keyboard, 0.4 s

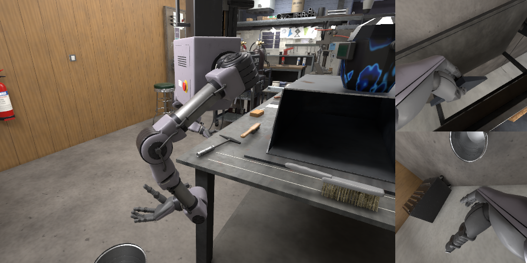R -223 551 725, -91 -41 6, -42 91 -8, 96, tips 15 -12 123, 26 105 124, 5 106 125, -16 106 122, -40 102 103. L 180 586 1534, 92 -31 -23, -30 -95 6, 9, tips 14 -40 123, 22 -64 126, 5 -65 126, -12 -64 122, -31 -59 109. Base. Camera 1097, 0 35 94, 100 0 0

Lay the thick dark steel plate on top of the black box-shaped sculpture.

L> a33 r33 s10 e11 x9
